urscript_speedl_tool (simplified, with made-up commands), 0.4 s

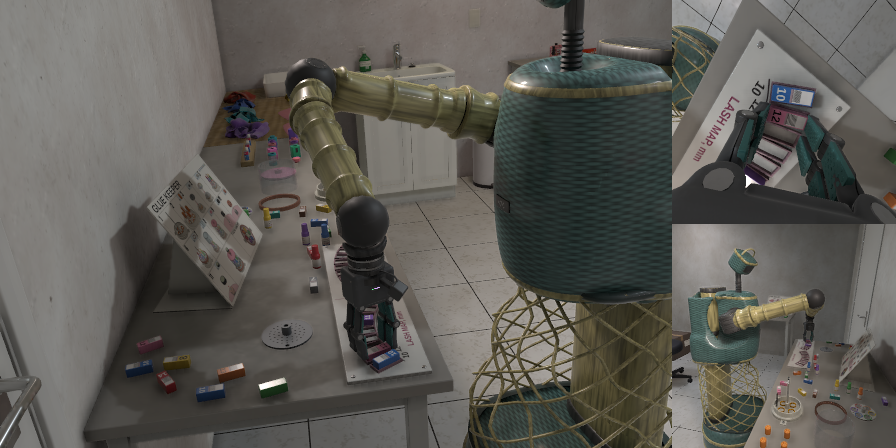R 10 611 927, 0 100 -1, -90 0 -44, 47. Base. Camera 1449, -4 38 92, 100 9 0

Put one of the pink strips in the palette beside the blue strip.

speedl(in_tool([0.004, -0.001, 0.000, 0.00, 0.00, 0.00]), a=5)
rq_move(115)
set_base([0.000, 0.000, 0.000])
